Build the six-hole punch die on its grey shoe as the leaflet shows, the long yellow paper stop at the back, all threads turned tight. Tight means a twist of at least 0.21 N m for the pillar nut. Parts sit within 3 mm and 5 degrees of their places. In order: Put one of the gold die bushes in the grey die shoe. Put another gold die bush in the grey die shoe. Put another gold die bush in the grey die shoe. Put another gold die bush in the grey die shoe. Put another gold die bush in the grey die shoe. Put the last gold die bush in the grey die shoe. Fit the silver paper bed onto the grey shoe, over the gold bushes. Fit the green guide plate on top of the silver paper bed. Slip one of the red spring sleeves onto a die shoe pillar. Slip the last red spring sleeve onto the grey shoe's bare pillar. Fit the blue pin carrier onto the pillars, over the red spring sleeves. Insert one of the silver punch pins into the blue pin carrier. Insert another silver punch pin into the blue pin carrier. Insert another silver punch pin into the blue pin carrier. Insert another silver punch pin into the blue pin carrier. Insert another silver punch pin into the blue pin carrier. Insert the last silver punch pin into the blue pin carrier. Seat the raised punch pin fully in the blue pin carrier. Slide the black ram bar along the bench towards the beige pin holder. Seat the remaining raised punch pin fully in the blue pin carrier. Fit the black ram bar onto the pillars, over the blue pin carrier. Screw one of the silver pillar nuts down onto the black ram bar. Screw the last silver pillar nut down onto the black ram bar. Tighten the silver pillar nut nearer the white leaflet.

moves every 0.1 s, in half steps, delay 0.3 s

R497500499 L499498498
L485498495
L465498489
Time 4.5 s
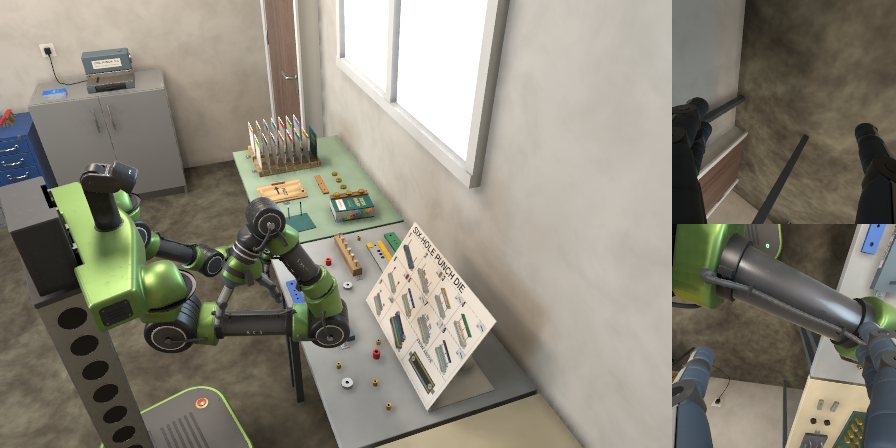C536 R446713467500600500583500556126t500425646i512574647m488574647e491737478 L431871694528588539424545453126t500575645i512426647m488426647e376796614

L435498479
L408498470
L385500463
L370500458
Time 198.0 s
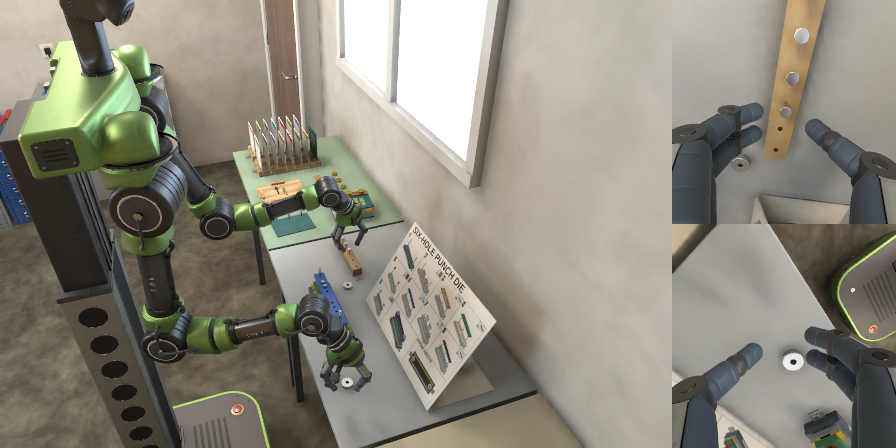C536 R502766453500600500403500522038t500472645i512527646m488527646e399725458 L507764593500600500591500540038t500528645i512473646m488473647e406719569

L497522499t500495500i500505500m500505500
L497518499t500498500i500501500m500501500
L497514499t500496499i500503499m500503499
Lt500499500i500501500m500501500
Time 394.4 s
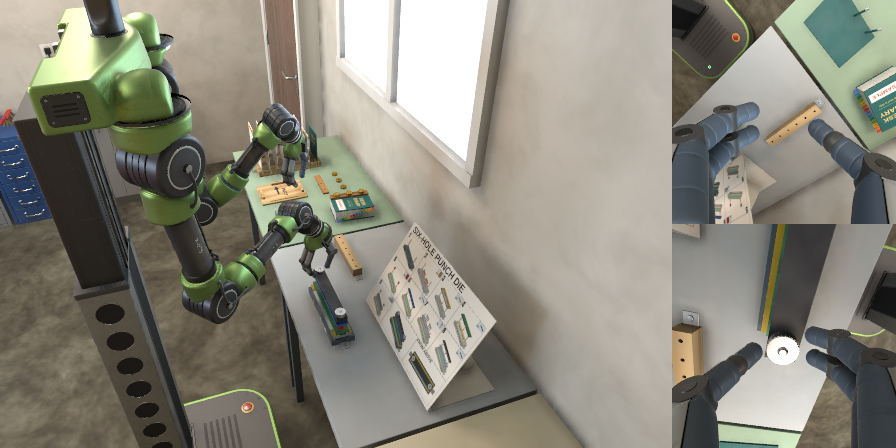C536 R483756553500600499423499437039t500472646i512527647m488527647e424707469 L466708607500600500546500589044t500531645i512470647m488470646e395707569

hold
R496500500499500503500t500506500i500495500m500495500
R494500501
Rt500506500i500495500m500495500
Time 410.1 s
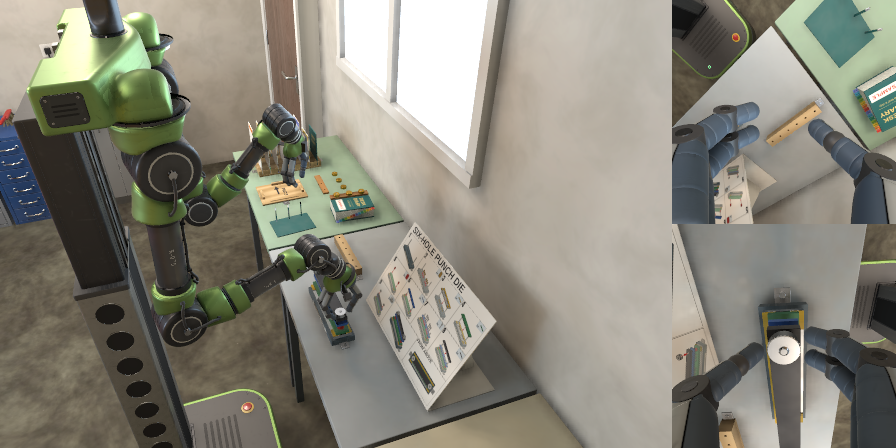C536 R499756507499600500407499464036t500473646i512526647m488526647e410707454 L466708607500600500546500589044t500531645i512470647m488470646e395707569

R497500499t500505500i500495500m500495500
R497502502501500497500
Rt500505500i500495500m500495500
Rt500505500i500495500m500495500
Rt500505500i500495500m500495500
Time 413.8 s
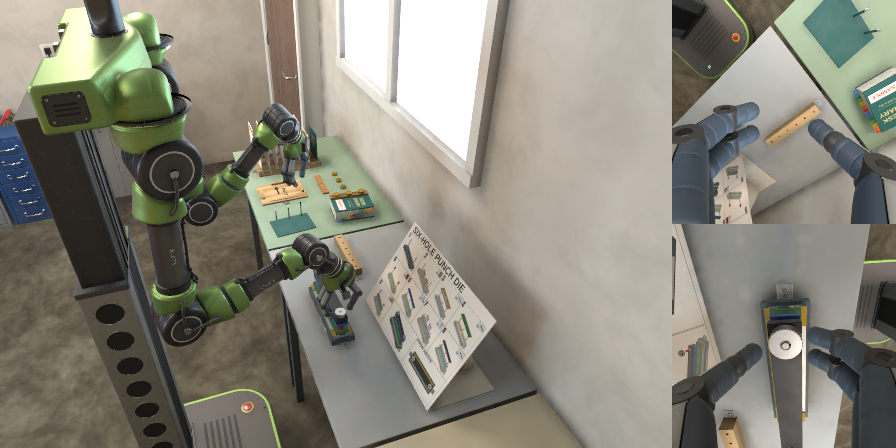C536 R499756509502600500407501464042t500471645i512531646m488528647e410707454 L466708608500600500546500589044t500531645i512470647m488470646e395707569

R498500497t500505500i500495500m500494500
R499500494499500503500t500505500i500495500
Rt500505500i500495500m500494500
R500500496499500503500t500505500i500495500m500494500
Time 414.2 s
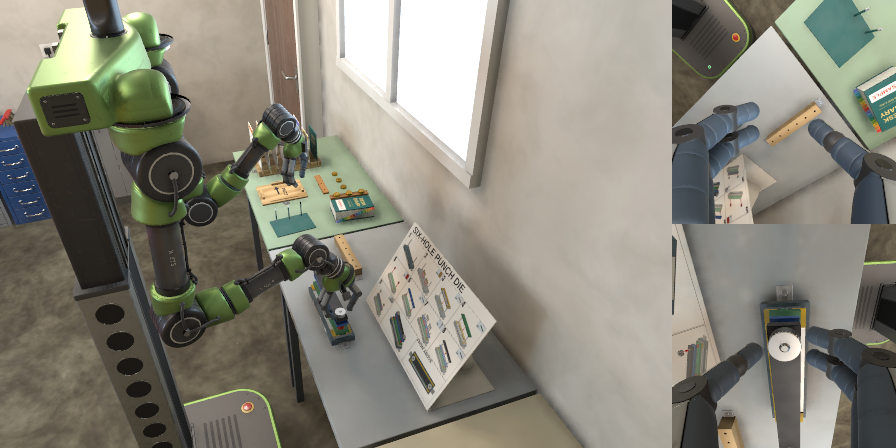C536 R499756508501600500407501463036t500473645i512527647m488525647e409707454 L466708607500600500546500589044t500531645i512470647m488470646e395707569

Rt500505500i500495500m500494500
Rt500499500i500495500m500494500
Rt500499500i500495500m500499500
Ri500495500m500499499
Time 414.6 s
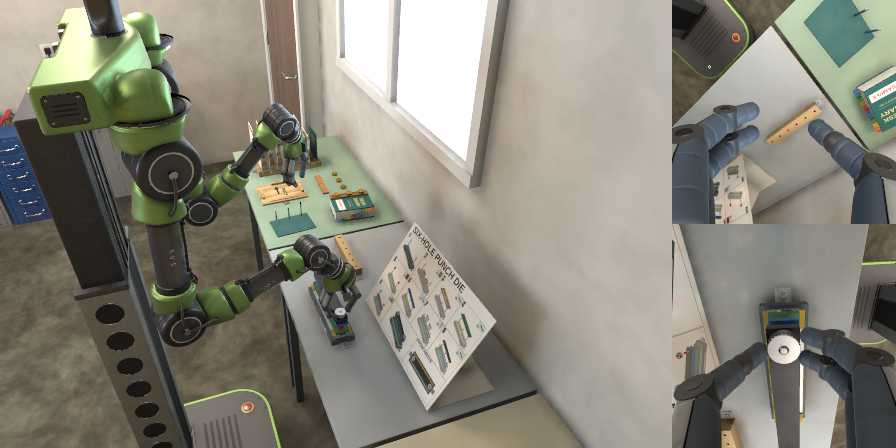C536 R499756507500600500407500464026t500478646i512522647m488519647e409707454 L466708607500600500546500589044t500531645i512470647m488470646e395707569

Ri500498500
R499498498500502500500t500511497i500494498m500490497
R499498498500514500500t500519493i500488495m500484495
R499498498500530500500t500521492i500486494m500482494
R499498498500542500500i500485494
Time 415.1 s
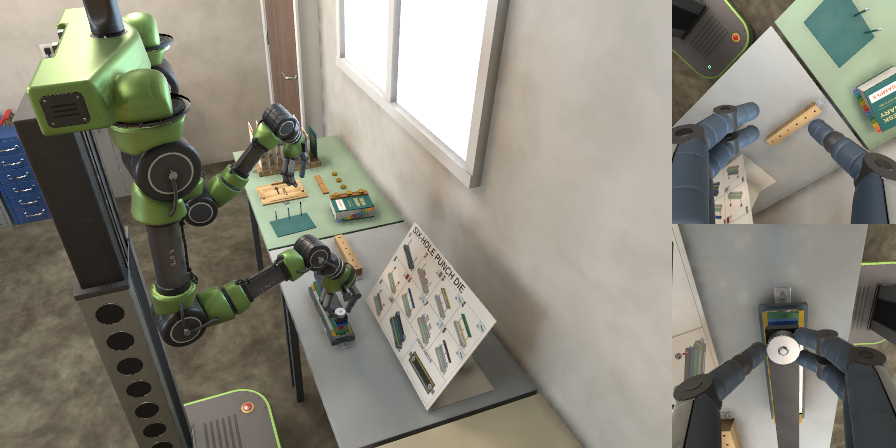C536 R498756507500600500407500464024t500477646i512518647m488518647e410707454 L466708607500600500546500589044t500531645i512470647m488470646e395707569

R499498498500548500500t500522490i500484493m500480492
R499498498499538498500t500525489i500482493m500478491
Rt500526488i500481492m500476490
Rt500526488i500482492
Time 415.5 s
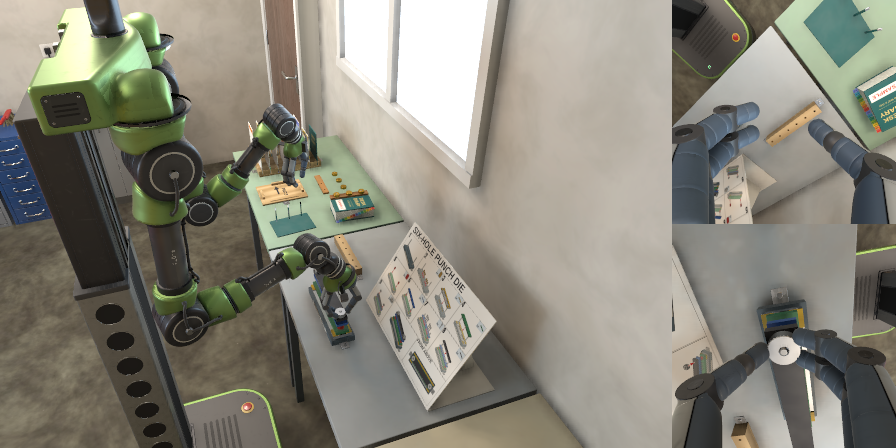C536 R499756507499600500402499478020t500479645i512516646m488517647e410707454 L466708607500600500546500589044t500531645i512470647m488470646e395707569

hold
Rm500476489
hold
Rt500515494i500490496m500486495
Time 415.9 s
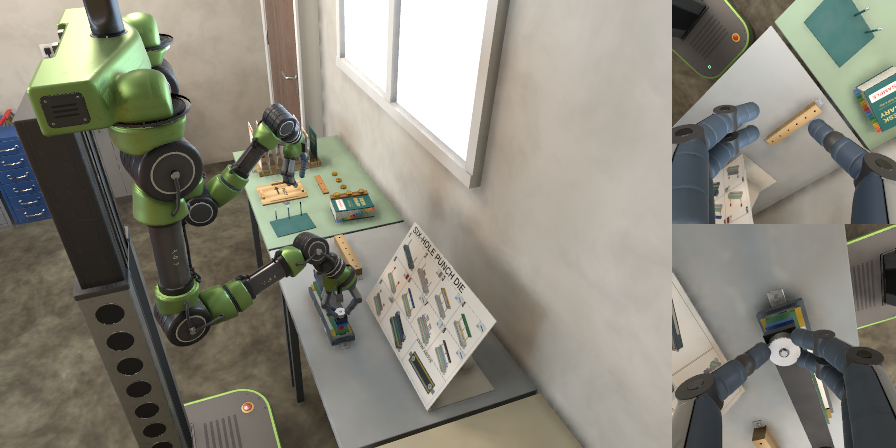C536 R499756507500600500400500491019t500480645i512515646m488517647e411707455 L466708607500600500546500589044t500531645i512470647m488470646e395707569

R499496503t500501500i500499500m500499500
R500496504502494499500t500499500i500501500m500501500
R500496504502478499500t500497500i500502500m500502500
R499496503502464499500t500497500i500503500m500503500
R498498501500454500500t500493500i500508499m500509499
R500498500500458500500i500509499
R500498500500470500500t500497500i500508499m500506499
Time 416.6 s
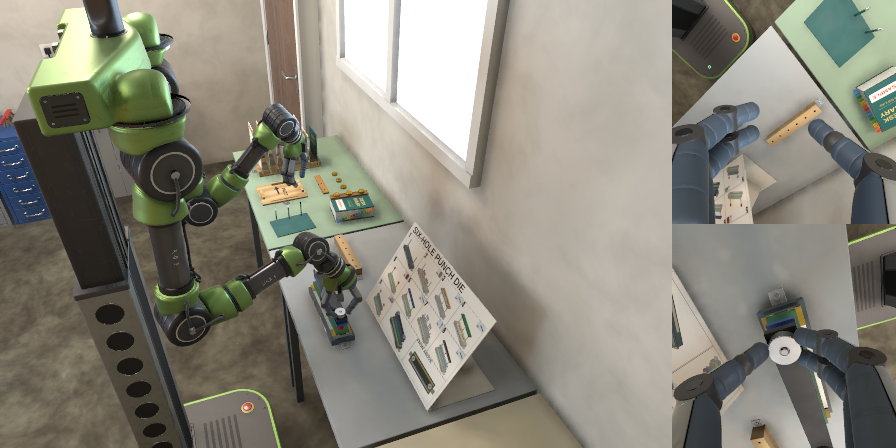C536 R499756507500600500401500488024t500478645i512518647m488520647e411707455 L466708607500600500546500589044t500531645i512470647m488470646e395707569

Ri500504500m500502500
hold
hold
hold
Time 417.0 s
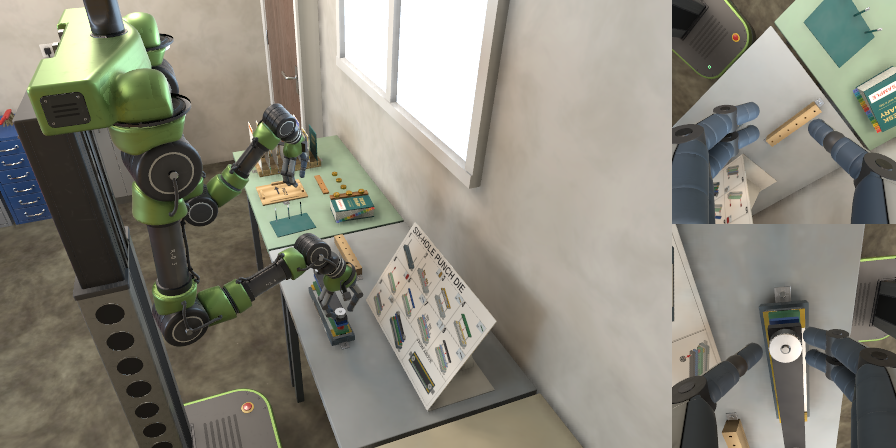C536 R499755507500600500406500466038t500472645i512526646m488527647e410707455 L466708607500600500546500589044t500531645i512470647m488470646e395707569

R496500498t500502501i500498501m500497500
R494502499t500504501i500496501m500495500
Rt500504500i500496500m500495500
Rt500506500i500495500m500495500
Rt500506500i500494500m500495500
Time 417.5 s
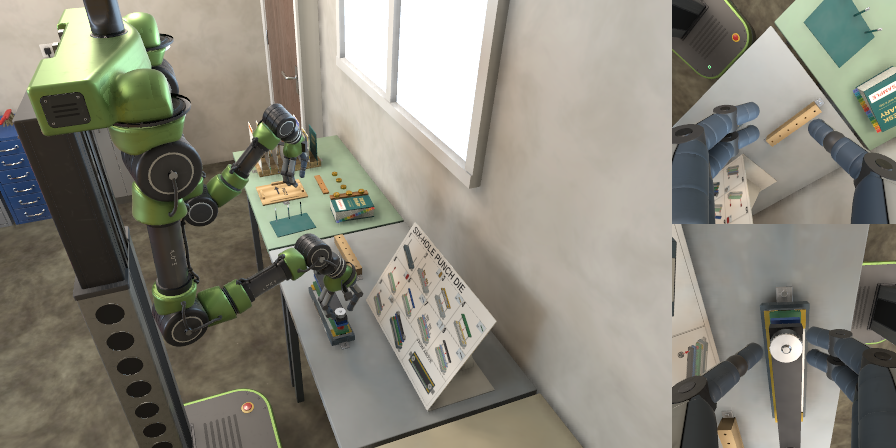C536 R499755507500600500407500463038t500472645i512528646m488527647e410707455 L466708607500600500546500589044t500531645i512470647m488470646e395707569

Rt500505500m500495500
Rt500500499i500495500m500495500
Rt500499500i500494500m500495500
Rt500502500i500499500m500499500
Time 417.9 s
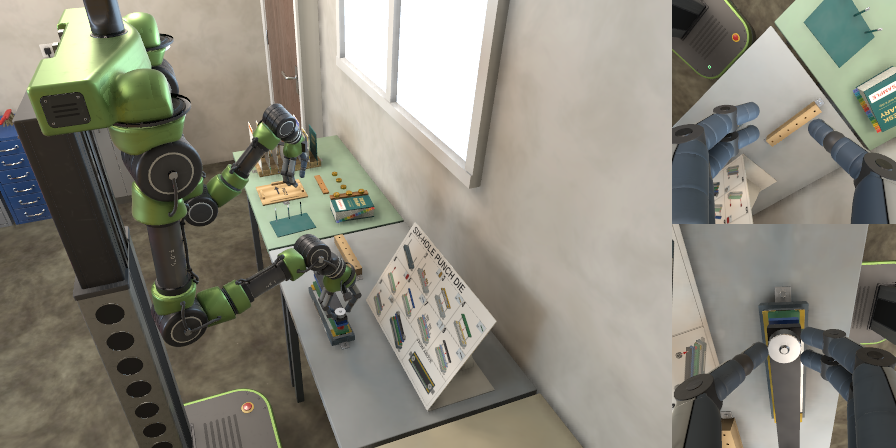C536 R499756507500600500407500463027t500478646i512522647m488521647e410707454 L466708607500600500546500589044t500531645i512470647m488470646e395707569

R499498498499504498500t500513496i500493497m500493497
R499498498499516498500t500524490i500486494m500486494
R499498498500532500500t500529485i500480491m500480491
R499498498502544499500t500528486
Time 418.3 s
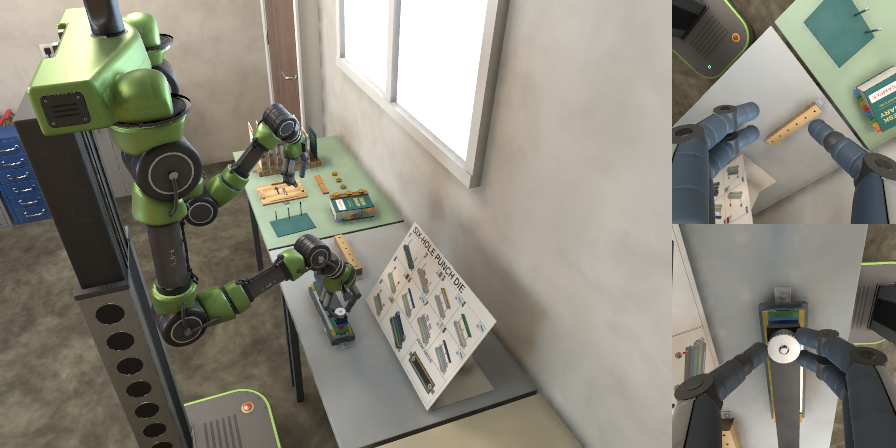C536 R498756507500600500407500463024t500477646i512518647m488518647e410707454 L466708607500600500546500589044t500531645i512470647m488470646e395707569

R498498497502548499500t500527487i500480492
R498496497501536497500m500480492
hold
R496496498500510500500
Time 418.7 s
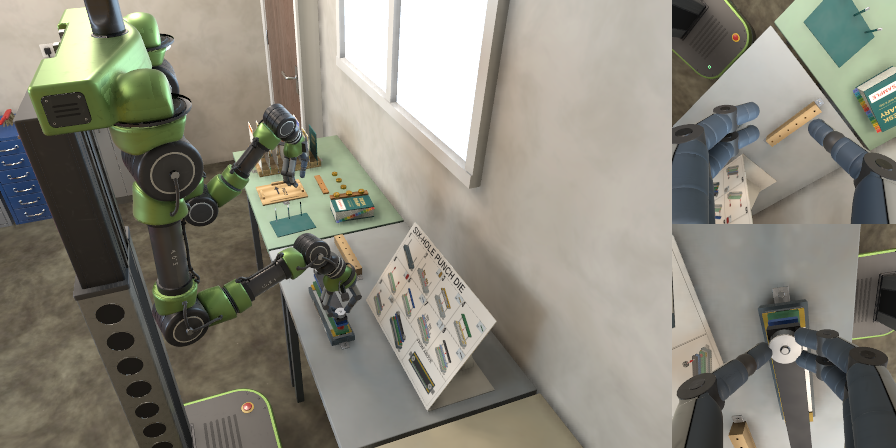C536 R499756507500600500402500479019t500481645i512518646m488517646e411707454 L466708607500600500546500589044t500531645i512470647m488470646e395707569

hold
hold
hold
R498498497500516500500
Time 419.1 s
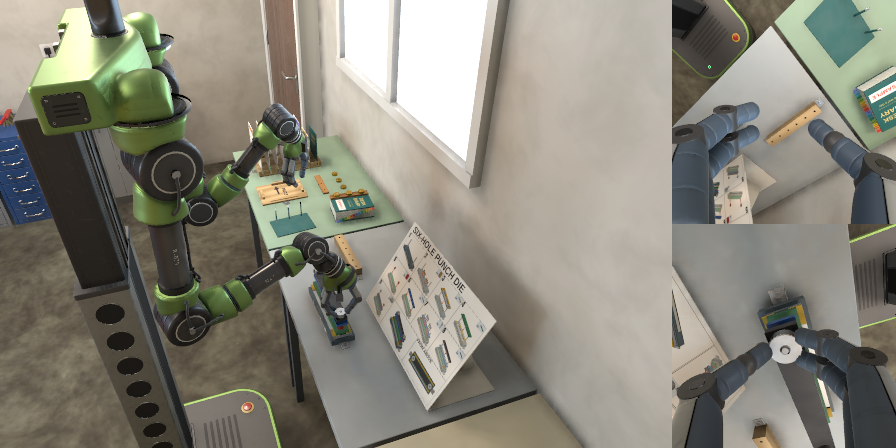C536 R499756507500600500400501491019t500481645i512518646m488517646e411707455 L466708607500600500546500589044t500531645i512470647m488470646e395707569

R498498497500532500500
R498498497500544500500
R498496497499548498500
R498496497499536498500
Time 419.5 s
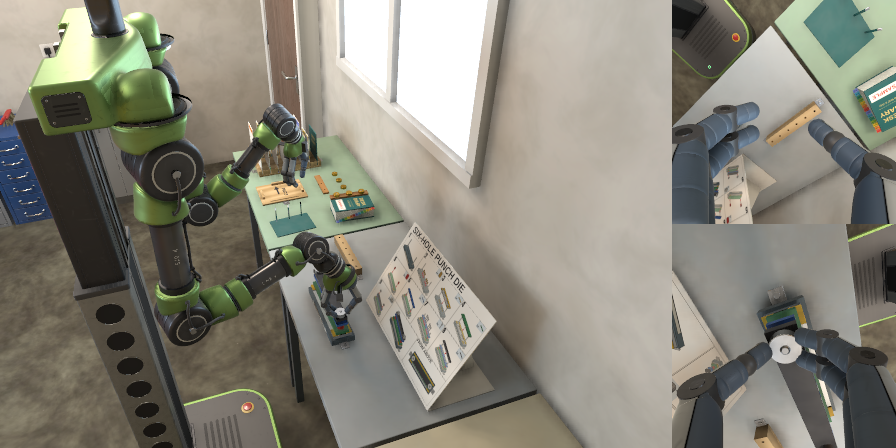C536 R499756507500600500400500494019t500481645i512518646m488517646e412707455 L466708607500600500546500589044t500531645i512470647m488470646e395707569

hold
R498498497500510500500
hold
hold
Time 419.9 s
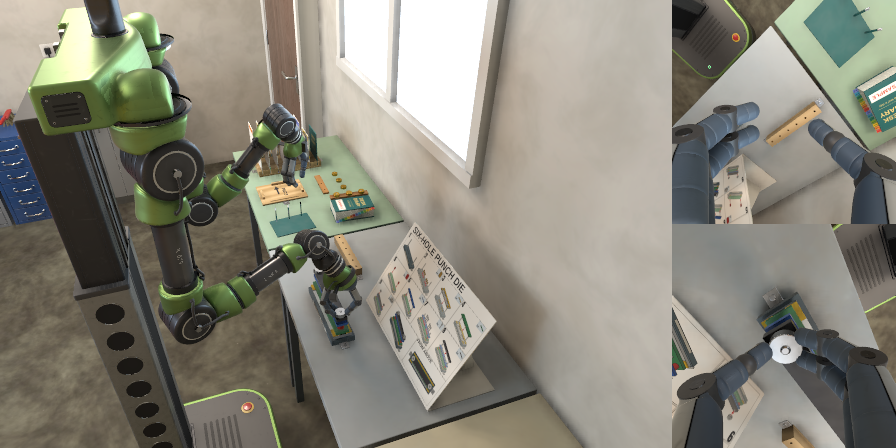C536 R499756507500600500401500516019t500481645i512518646m488517646e414707456 L466708607500600500546500589044t500531645i512470647m488470646e395707569

hold
R498496497500516500500
R498496497500532500500
R498498497499546498500
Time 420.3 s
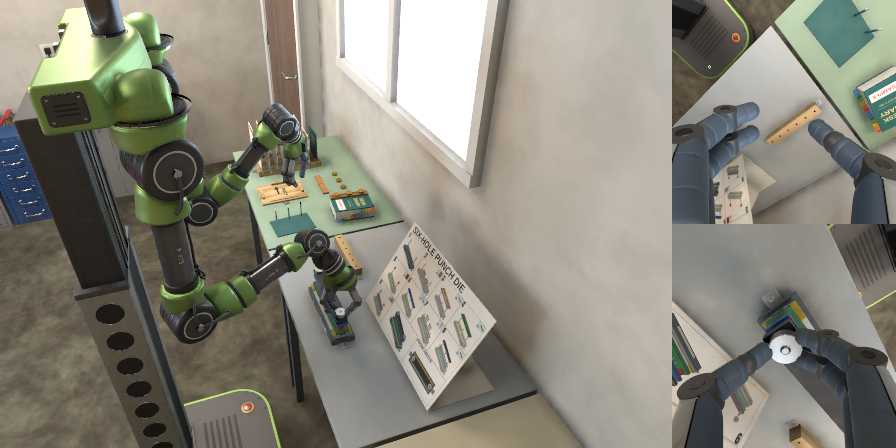C536 R499756507500600500402500520019t500481645i512518646m488517646e414707457 L466708607500600500546500589044t500531645i512470647m488470646e395707569

R498498497499548498500
R498496497499536498500t500526488m500479491
R498496497500522500500
hold
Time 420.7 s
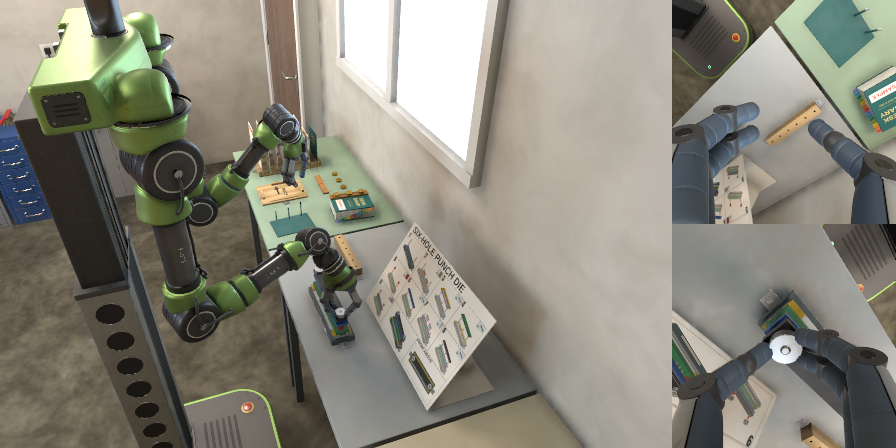C536 R499756507500600500406500533019t500481645i512518646m488517646e416707458 L466708607500600500546500589044t500531645i512470647m488470646e395707569

hold
hold
hold
R498498497500516500500
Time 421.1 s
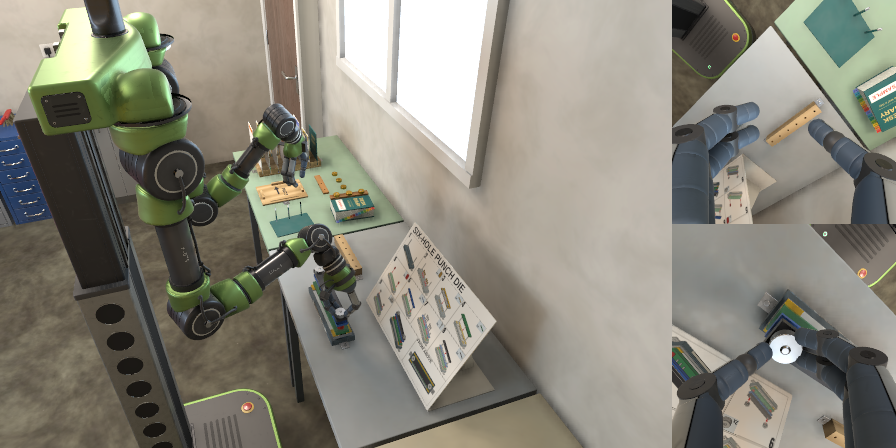C536 R499756507500600500412500547019t500481645i512518646m488517646e418708459 L466708607500600500546500589044t500531645i512470647m488470646e395707569

R498498497500532500500
R498496497500546500500
R498496497499548498500
R498496497499536498500
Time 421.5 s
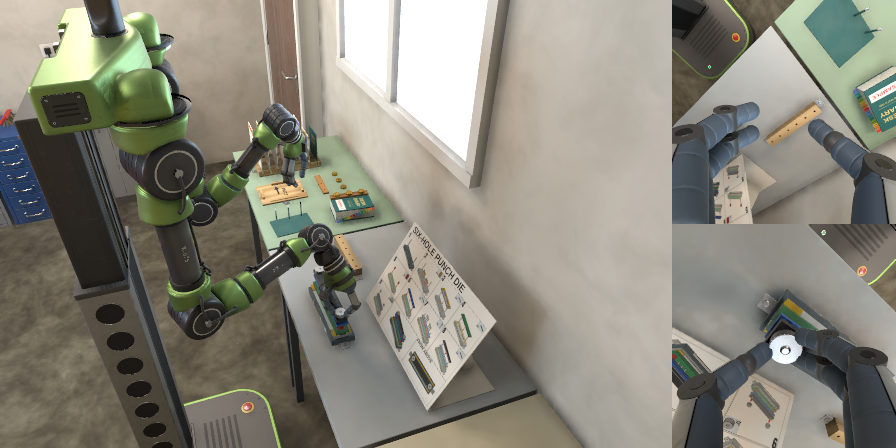C536 R499756507500600500415500553019t500481645i512518646m488517646e419708460 L466708607500600500546500589044t500531645i512470647m488470646e395707569

hold
hold
hold
hold
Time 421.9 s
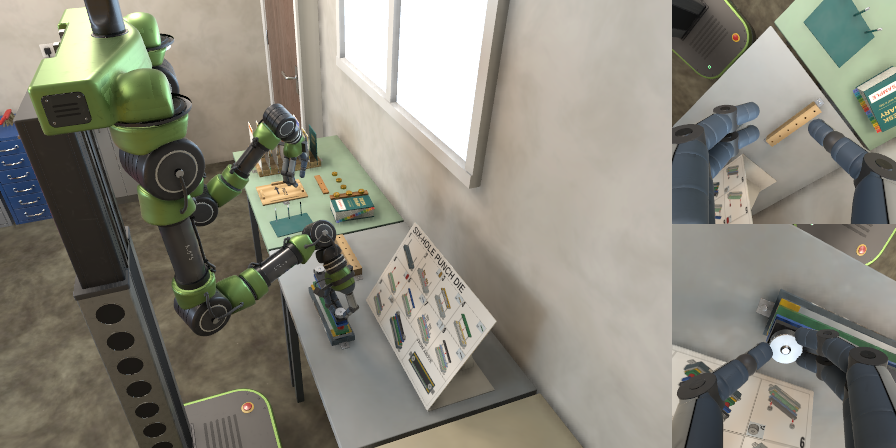C536 R499756507500600500428500570019t500481645i512518646m488517646e421707462 L466708607500600500546500589044t500531645i512470647m488470646e395707569

R498498497500518500500
R498498497500534500500
R497498495500546500500
R497496495500548500500
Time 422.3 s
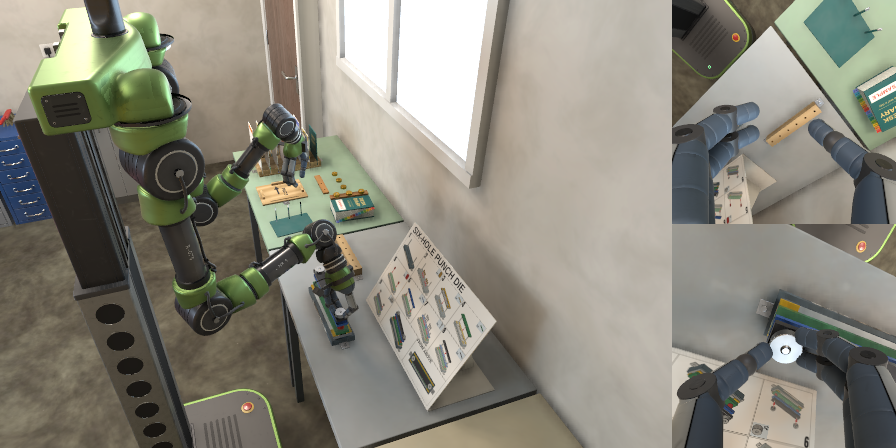C536 R499756507500600500429500571019t500481645i512518646m488517646e421707462 L466708607500600500546500589044t500531645i512470647m488470646e395707569

R497496495498536501500
hold
hold
hold
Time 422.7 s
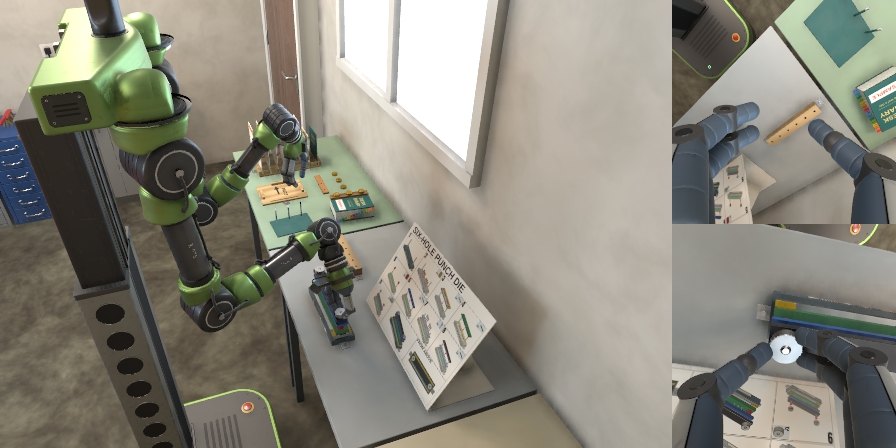C536 R499756507501600501447500585019t500481645i512518646m488517646e424707464 L466708607500600500546500589044t500531645i512470647m488470646e395707569

Rt500525489i500479491m500478490
hold
R498498497500506500500
R498498497500512500500
R498498497500516500500
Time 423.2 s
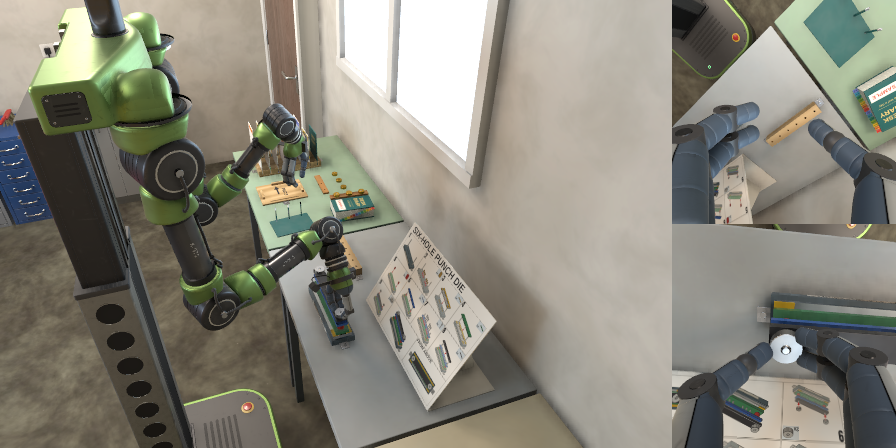C536 R499756507500600500452500588019t500481645i512518646m488518646e425707466 L466708607500600500546500589044t500531645i512470647m488470646e395707569

hold
hold
hold
hold
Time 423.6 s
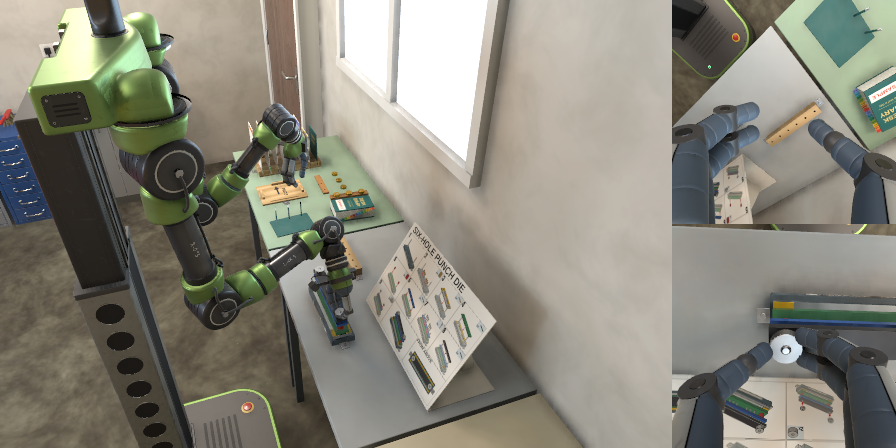C536 R499756507500600500457500590019t500481645i512518646m488518646e426707466 L466708607500600500546500589044t500531645i512470647m488470646e395707569

Rt500519492i500484493m500483493
R498496497t500507498i500494498m500494498
Rt500499500i500501500m500501500
Rt500498500i500502500m500502500
Rt500497500i500503500m500502500
Rt500496500i500503500m500503500
Rt500493500i500507500m500506500
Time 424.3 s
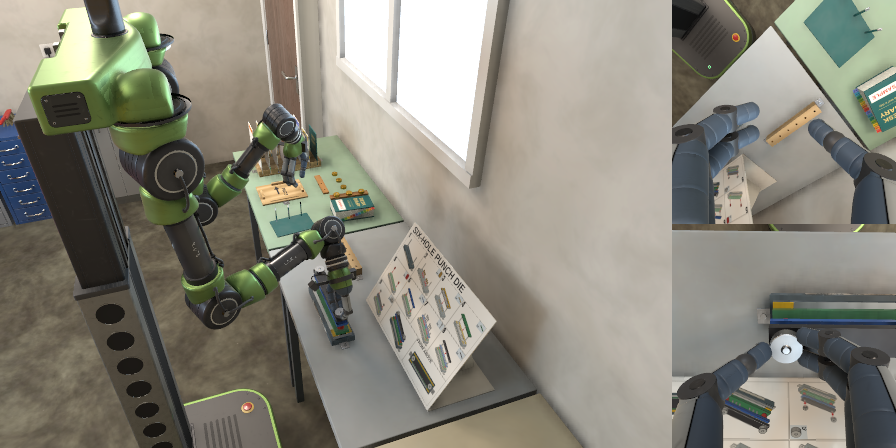C536 R499756507500600500459500591023t500480645i512520647m488520647e426707466 L466708607500600500546500589044t500531645i512470647m488470646e395707569

Ri500506500m500507500
Ri500504500m500504500
R497498499
R497498499500494500500
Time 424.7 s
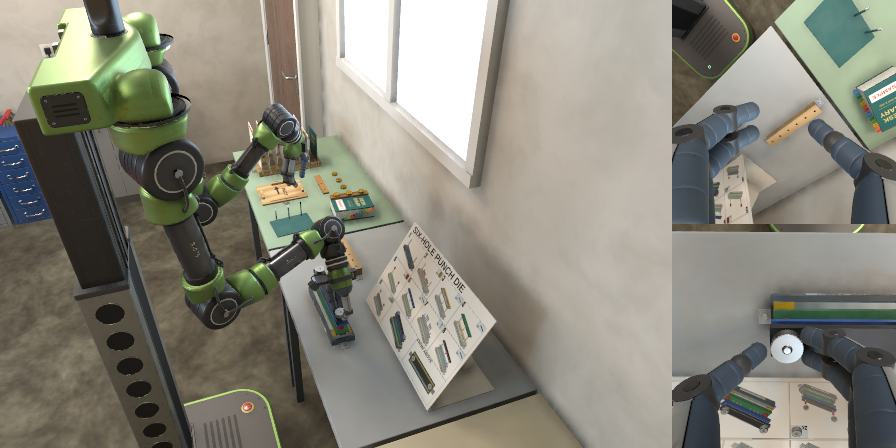C536 R499756506500600500459500591033t500475645i512525647m488524647e426707466 L466708607500600500546500589044t500531645i512470647m488470646e395707569

R497498499500466500500
R497500499500434500500
R497500499500408500500
R499498498502396499500
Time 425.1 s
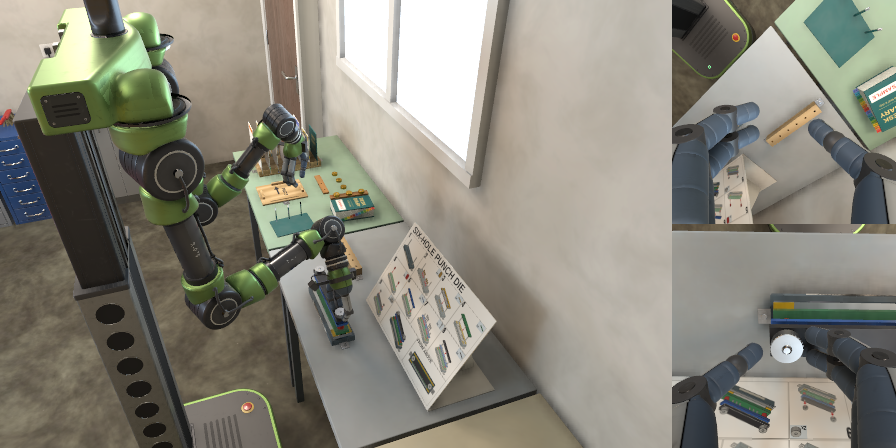C536 R499755507500600500457500590038t500472645i512527647m488527647e426707466 L466708607500600500546500589044t500531645i512470647m488470646e395707569

R498498497502392499500
R499498498501392497500
R499498498501392497500
R499498498501392497500
